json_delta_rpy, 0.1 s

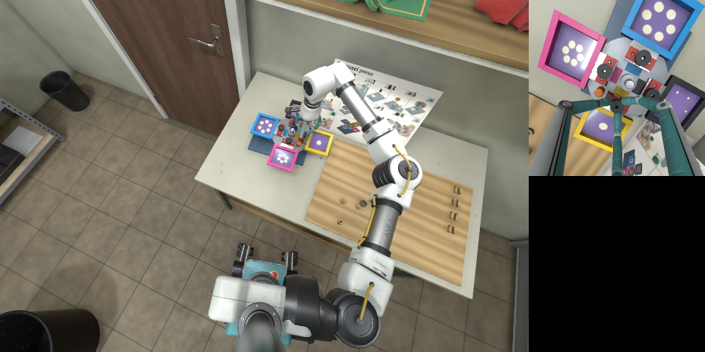R 677 -76 104, -1 0 -100, 97 -24 0, 21, tips 0 -17 199, 14 7 199, -14 10 199. Base. Camera 137 3 958, 35 6 -93, 16 -99 0

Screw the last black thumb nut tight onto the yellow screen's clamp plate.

{"arm": {"rotation": {"roll": 0.0, "pitch": 0.2, "yaw": -12.1}, "grip": 0.03}}
